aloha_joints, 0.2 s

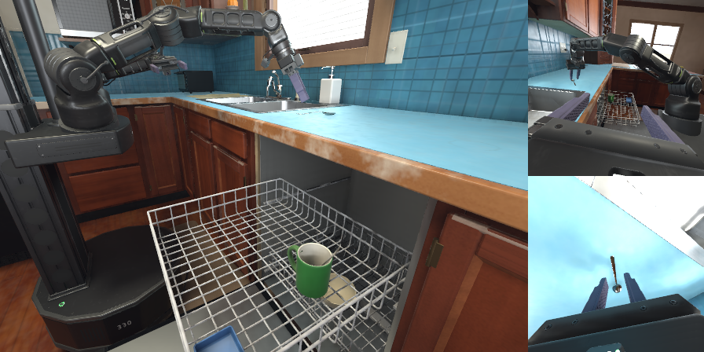R joints -21 65 -79 52 -142 -60 19, 723 -421 969, 33 -35 -88, 74 68 1, 36. L joints 91 70 103 127 -13 54 102, 384 80 1077, 3 -98 -17, -99 -1 -14, 110. Torso joints 503. Camera 142 -1099 1031, 48 79 -38, 85 -52 -1
[1.583, 1.226, 1.801, 2.223, -0.220, 0.948, 1.788, 1.00, -0.358, 1.132, -1.387, 0.901, -2.472, -1.048, 0.326, 0.32, 0.503]

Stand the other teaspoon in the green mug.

[1.583, 1.227, 1.801, 2.223, -0.220, 0.948, 1.788, 1.00, -0.310, 1.171, -1.369, 0.870, -2.453, -1.024, 0.336, 0.32, 0.503]
